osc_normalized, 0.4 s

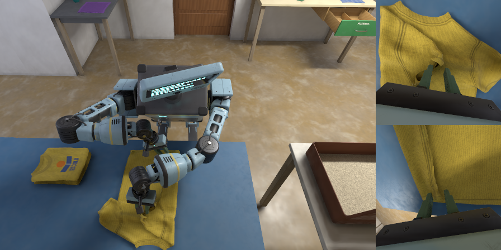R 331 -44 39, 0 37 -93, -1 -93 -37, 28. L 626 -110 39, 22 -6 -97, -11 -99 3, 28. Base. Camera 963 86 1000, -65 -1 -76, -2 100 0

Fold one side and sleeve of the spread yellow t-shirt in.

[0.003, -0.081, 0.219, -0.164, 0.009, 0.008, 0.48, -0.031, -0.023, 0.238, -0.021, -0.024, 0.112, 0.49, 0.000, 0.000, 0.000]
